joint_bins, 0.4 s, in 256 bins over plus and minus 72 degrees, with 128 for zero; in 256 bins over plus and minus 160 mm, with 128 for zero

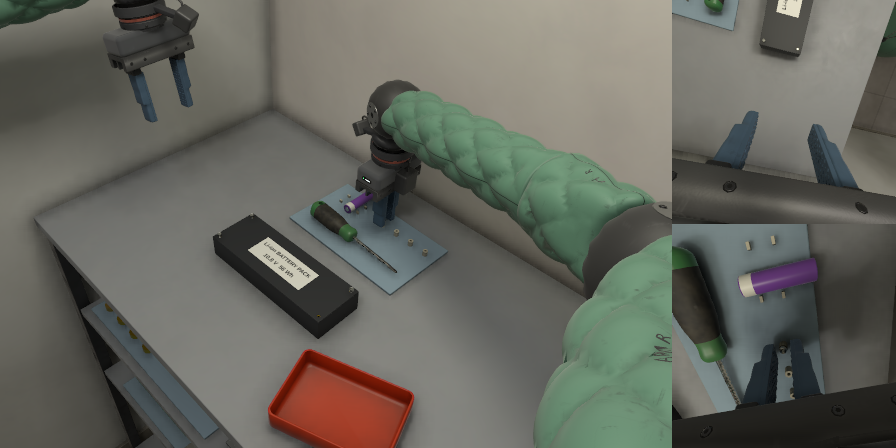R joints 71 27 -87 58 79 -76 -22, 986 -232 30, -1 0 -100, 81 -59 0, 15. L joints 76 26 -76 70 87 -91 -83, 946 108 228, -11 -16 -98, -81 59 -1, 52. Torso joints 843. Base. Camera 208 -237 698, 74 8 -67, 14 -99 4

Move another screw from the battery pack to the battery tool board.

129 129 128 129 128 127 128 34 128 128 128 128 128 128 128 121 128 128 128 128
